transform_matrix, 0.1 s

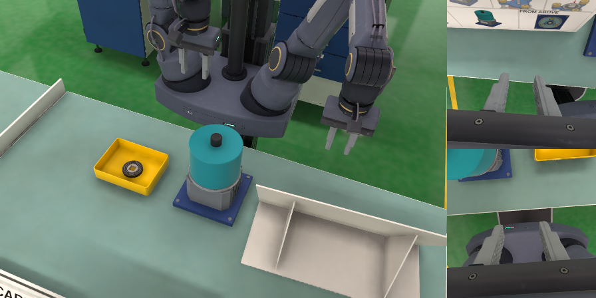R 314 2 292, 0 0 -100, 1 -100 0, 46. L 371 387 237, 0 0 -100, 1 -100 0, 32. Base. Camera 1066 334 916, -64 -21 -74, -36 93 4
right matrix: 1.000 0.006 -0.001 0.314 0.006 -1.000 0.001 0.002 -0.001 -0.001 -1.000 0.292; gripper: 0.046
left matrix: 1.000 0.009 -0.002 0.371 0.009 -1.000 0.000 0.387 -0.002 0.000 -1.000 0.237; gripper: 0.032
base: 0.000 0.000 0.000

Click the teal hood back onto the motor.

done
